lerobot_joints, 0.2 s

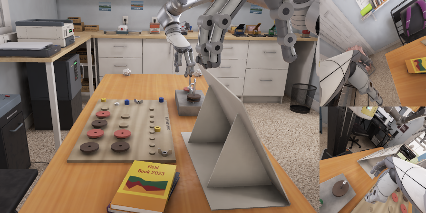R joints 54 99 -61 112 136 -68 -83, 451 -432 193, 0 0 -100, -14 99 0, 65, tips 12 10 134, 26 91 136, 7 92 135, -11 44 71. L joints 62 64 -31 120 65 -98 57, 639 283 388, 0 0 -100, -100 0 0, 104, tips 9 10 133, 25 -112 135, 6 -113 135, -11 -113 131. Torso joints 653. Base. Camera 864 626 453, -27 -90 -34, -96 28 2
{"right_j1.pos": 54.1, "right_j2.pos": 99.2, "right_j3.pos": -61.4, "right_j4.pos": 112.4, "right_j5.pos": 136.1, "right_j6.pos": -68.3, "right_j7.pos": -82.8, "right_grip.pos": 63, "right_thumb_x.pos": 11.9, "right_thumb_y.pos": 10.2, "right_thumb_z.pos": 134.2, "right_index_x.pos": 26.1, "right_index_y.pos": 91.2, "right_index_z.pos": 135.6, "right_middle_x.pos": 7.0, "right_middle_y.pos": 91.5, "right_middle_z.pos": 135.3, "right_ring_x.pos": -10.7, "right_ring_y.pos": 43.5, "right_ring_z.pos": 71.0, "left_j1.pos": 61.8, "left_j2.pos": 64.5, "left_j3.pos": -30.6, "left_j4.pos": 119.7, "left_j5.pos": 65.1, "left_j6.pos": -98.2, "left_j7.pos": 57.0, "left_grip.pos": 100, "left_thumb_x.pos": 8.8, "left_thumb_y.pos": 10.0, "left_thumb_z.pos": 133.1, "left_index_x.pos": 24.9, "left_index_y.pos": -112.4, "left_index_z.pos": 134.9, "left_middle_x.pos": 6.5, "left_middle_y.pos": -112.6, "left_middle_z.pos": 135.3, "left_ring_x.pos": -11.3, "left_ring_y.pos": -113.3, "left_ring_z.pos": 131.3, "t1.pos": 653.1, "forward.pos": 0.0, "left.pos": 0.0, "turn_left.pos": 0.0}

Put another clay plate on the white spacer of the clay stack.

{"right_j1.pos": 59.4, "right_j2.pos": 92.1, "right_j3.pos": -63.6, "right_j4.pos": 107.8, "right_j5.pos": 133.2, "right_j6.pos": -68.5, "right_j7.pos": -77.1, "right_grip.pos": 63, "right_thumb_x.pos": 12.2, "right_thumb_y.pos": 9.9, "right_thumb_z.pos": 134.2, "right_index_x.pos": 26.0, "right_index_y.pos": 91.4, "right_index_z.pos": 135.6, "right_middle_x.pos": 6.9, "right_middle_y.pos": 91.3, "right_middle_z.pos": 135.3, "right_ring_x.pos": -10.7, "right_ring_y.pos": 43.5, "right_ring_z.pos": 71.1, "left_j1.pos": 61.8, "left_j2.pos": 64.6, "left_j3.pos": -30.5, "left_j4.pos": 119.8, "left_j5.pos": 65.3, "left_j6.pos": -98.3, "left_j7.pos": 57.1, "left_grip.pos": 100, "left_thumb_x.pos": 8.8, "left_thumb_y.pos": 10.0, "left_thumb_z.pos": 133.1, "left_index_x.pos": 24.9, "left_index_y.pos": -112.4, "left_index_z.pos": 134.9, "left_middle_x.pos": 6.5, "left_middle_y.pos": -112.6, "left_middle_z.pos": 135.3, "left_ring_x.pos": -11.3, "left_ring_y.pos": -113.3, "left_ring_z.pos": 131.3, "t1.pos": 652.2, "forward.pos": 0.1, "left.pos": 0.0, "turn_left.pos": 0.0}
